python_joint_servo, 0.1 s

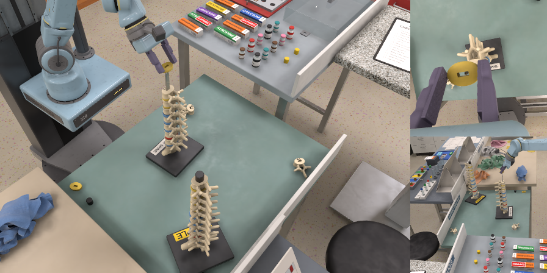R joints -59 21 -83 94 23 60 133, 584 -16 378, 59 -1 -81, -2 -100 0, 37. Torso joints 385. Base. Camera 1070 -514 967, -35 51 -78, 81 59 2
arm.servo_j([-1.038, 0.370, -1.440, 1.637, 0.393, 1.053, 2.319])
arm.gripper.move(0.037)
torso.move(0.385)
base.move(0.000, 0.000, 0.000)

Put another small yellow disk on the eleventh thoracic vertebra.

arm.servo_j([-1.036, 0.371, -1.435, 1.651, 0.404, 1.038, 2.315])
arm.gripper.move(0.000)
